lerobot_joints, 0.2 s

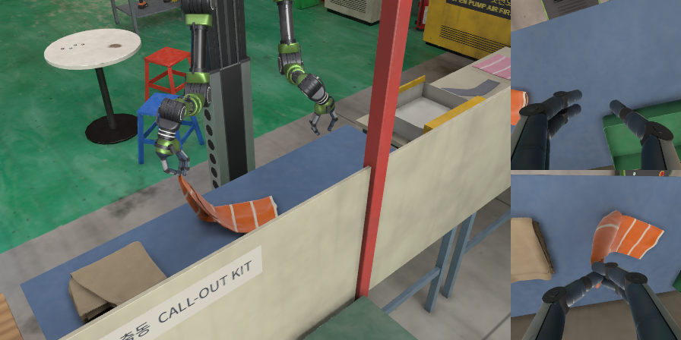R joints 45 21 94 -14 -84 -136, 481 -614 311, 20 14 -97, -6 99 13, 0, tips 0 2 141, 12 3 145, -12 14 145. L joints -27 13 92 -42 -106 -94, 518 74 233, 0 0 -100, 34 94 0, 40, tips 0 29 146, 12 -28 146, -12 -28 147. Torso joints 818. Base. Camera 1792 -1217 1367, -65 47 -60, 61 79 -4
{"right_j1.pos": 45.3, "right_j2.pos": 21.2, "right_j3.pos": 94.5, "right_j4.pos": -13.6, "right_j5.pos": -83.9, "right_j6.pos": -136.2, "right_grip.pos": 0, "right_thumb_x.pos": 0.0, "right_thumb_y.pos": 1.6, "right_thumb_z.pos": 140.9, "right_index_x.pos": 11.5, "right_index_y.pos": 2.5, "right_index_z.pos": 145.1, "right_middle_x.pos": -11.5, "right_middle_y.pos": 14.0, "right_middle_z.pos": 144.8, "left_j1.pos": -27.2, "left_j2.pos": 13.3, "left_j3.pos": 91.9, "left_j4.pos": -41.6, "left_j5.pos": -106.3, "left_j6.pos": -94.5, "left_grip.pos": 31, "left_thumb_x.pos": 0.0, "left_thumb_y.pos": 28.6, "left_thumb_z.pos": 145.8, "left_index_x.pos": 11.5, "left_index_y.pos": -28.0, "left_index_z.pos": 146.4, "left_middle_x.pos": -11.5, "left_middle_y.pos": -28.4, "left_middle_z.pos": 146.8, "t1.pos": 817.8, "forward.pos": 0.0, "left.pos": 0.0, "turn_left.pos": 0.0}

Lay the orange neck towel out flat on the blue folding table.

{"right_j1.pos": 44.0, "right_j2.pos": 18.6, "right_j3.pos": 98.4, "right_j4.pos": -14.2, "right_j5.pos": -85.7, "right_j6.pos": -135.4, "right_grip.pos": 0, "right_thumb_x.pos": 0.0, "right_thumb_y.pos": 24.3, "right_thumb_z.pos": 124.9, "right_index_x.pos": 11.5, "right_index_y.pos": -19.2, "right_index_z.pos": 132.2, "right_middle_x.pos": -11.5, "right_middle_y.pos": -5.5, "right_middle_z.pos": 135.7, "left_j1.pos": -27.2, "left_j2.pos": 13.3, "left_j3.pos": 91.9, "left_j4.pos": -41.6, "left_j5.pos": -106.2, "left_j6.pos": -94.5, "left_grip.pos": 32, "left_thumb_x.pos": 0.0, "left_thumb_y.pos": 28.8, "left_thumb_z.pos": 145.8, "left_index_x.pos": 11.5, "left_index_y.pos": -28.3, "left_index_z.pos": 146.5, "left_middle_x.pos": -11.5, "left_middle_y.pos": -28.3, "left_middle_z.pos": 146.8, "t1.pos": 817.9, "forward.pos": 4.4, "left.pos": -13.4, "turn_left.pos": 0.1}
